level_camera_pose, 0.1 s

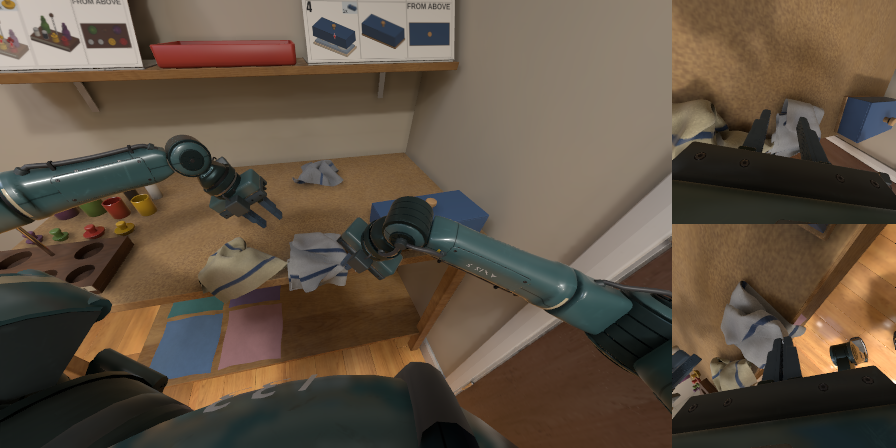R 27 392 315, -37 86 35, 74 50 -46, 2. L -160 347 415, 46 86 22, 87 -49 10, 38. Base. Head 19 41. Camera 476, 0 66 75, 100 0 0
R507598329463586535574550454002 L460587354546586522587451510038 B500500500 E500500

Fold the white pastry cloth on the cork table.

R507598329463586535574550455000 L460587354545587521588453503038
